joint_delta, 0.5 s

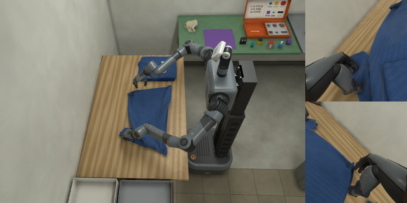R joints 34 61 -50 106 40 -53 44, 620 -227 109, 1 0 -100, 98 20 1, 52, tips 17 12 124, 27 81 124, 6 81 125, -16 81 121. L joints 43 50 -61 80 52 -37 22, 672 217 20, 1 0 -100, -92 40 -1, 40, tips 16 -18 123, 26 -76 125, 6 -73 124, -15 -72 121. Torso joints 697. Base. Camera 381 1107 1758, 7 -58 -81, -100 -5 -5

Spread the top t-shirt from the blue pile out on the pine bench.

R501499499498501500499499t500500500i500500500m500501500r500501500 L501498497495503498497486t500493500i499509500m500509500r501512500
